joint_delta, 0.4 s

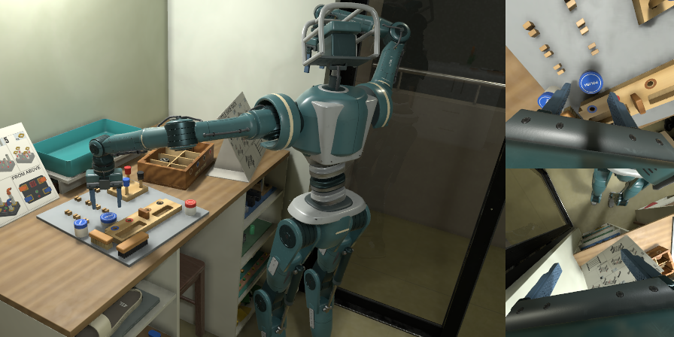R joints -21 142 61 103 -37 98 -145, 329 -172 472, 0 1 -100, -34 94 1, 110. L joints 50 94 -74 66 -77 70 -47, 283 699 85, -1 0 -100, -29 -96 0, 69. Torso joints 491. Base. Camera -1042 1043 869, 74 -51 -43, -54 -84 7

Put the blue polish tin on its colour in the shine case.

L475476477484517454496500 B500500500
